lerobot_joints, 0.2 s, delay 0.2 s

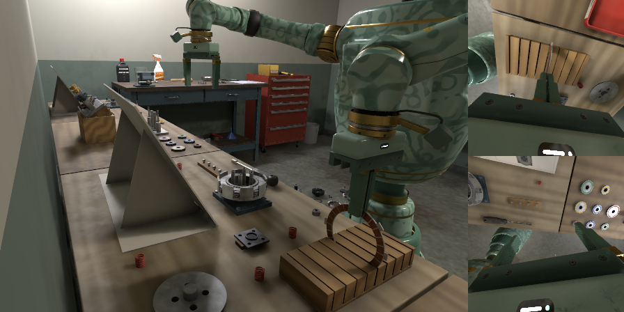R joints 123 58 -112 92 -112 109 -25, 501 -367 261, 0 0 -100, 36 -93 1, 110. L joints 113 41 -124 93 123 -77 -21, 517 259 122, 1 0 -100, 100 1 1, 2. Torso joints 332. Base. Camera 907 526 342, -49 -82 -31, -86 51 2
{"right_j1.pos": 123.1, "right_j2.pos": 58.0, "right_j3.pos": -112.1, "right_j4.pos": 92.0, "right_j5.pos": -112.1, "right_j6.pos": 109.2, "right_j7.pos": -24.6, "right_grip.pos": 100, "left_j1.pos": 112.8, "left_j2.pos": 41.3, "left_j3.pos": -124.4, "left_j4.pos": 93.4, "left_j5.pos": 122.6, "left_j6.pos": -77.5, "left_j7.pos": -21.1, "left_grip.pos": 2, "t1.pos": 331.8, "forward.pos": 0.0, "left.pos": 0.0, "turn_left.pos": 0.0}

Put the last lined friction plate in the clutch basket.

{"right_j1.pos": 123.8, "right_j2.pos": 58.0, "right_j3.pos": -112.2, "right_j4.pos": 92.1, "right_j5.pos": -112.0, "right_j6.pos": 109.7, "right_j7.pos": -24.9, "right_grip.pos": 100, "left_j1.pos": 119.2, "left_j2.pos": 37.4, "left_j3.pos": -124.3, "left_j4.pos": 95.6, "left_j5.pos": 128.4, "left_j6.pos": -80.4, "left_j7.pos": -16.5, "left_grip.pos": 0, "t1.pos": 328.4, "forward.pos": 0.0, "left.pos": 0.1, "turn_left.pos": 0.0}
